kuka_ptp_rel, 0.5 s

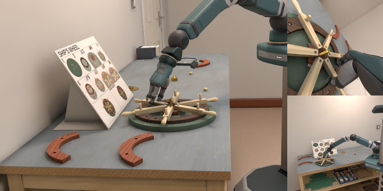R joints -19 59 62 19 -27, 775 240 45, 18 -23 -96, 77 64 -1, 18, tips 15 24 124, 15 70 125, 7 44 68. Torso joints 597. Base. Camera 1209 1491 417, -29 -92 -25, -95 32 -7

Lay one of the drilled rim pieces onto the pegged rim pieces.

PTP_REL {A1 -0.02, A2 -4.89, A3 -0.92, A4 5.81, A5 0.01}
GRIP(18.3)
SET_middle({middle_x -0.2, middle_y -0.7, middle_z 3.4})
